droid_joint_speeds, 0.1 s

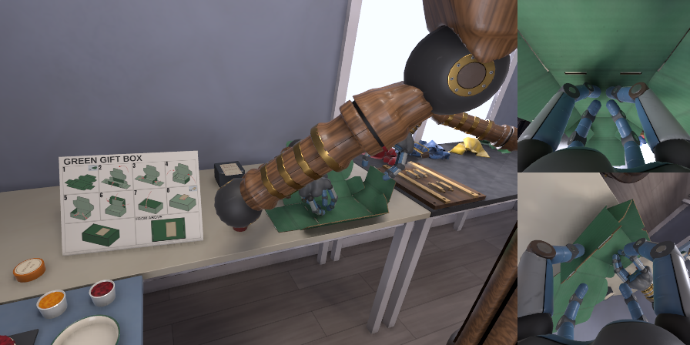R joints 69 54 -93 119 78 -79 -41, 561 -140 169, 2 54 -84, 3 84 54, 102, tips 0 -60 178, 62 0 179, 0 61 179, -62 0 179. L joints 59 49 -102 106 66 -71 -89, 569 72 26, -1 -47 -88, 73 60 -33, 21, tips 0 19 178, 21 0 179, 0 -21 179, -21 0 179. Torso joints 397. Base. Camera -239 662 632, 84 -32 -44, -34 -94 4

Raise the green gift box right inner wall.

[0.34, -0.10, 0.11, -0.08, 0.41, -0.01, -0.45, 0.47, 0.000, 0.000, 0.000, 0.000, 0.000, 0.000, 0.000, 0.000, 0.000, 0.000, 0.000, 0.000, 0.00, 0.00, 0.00, 0.00, 0.00, 0.00, 0.00, 0.81, 0.000, 0.000, 0.000, 0.000, 0.000, 0.000, 0.000, 0.000, 0.000, 0.000, 0.000, 0.000, -0.001, 0.000, 0.000, 0.00]
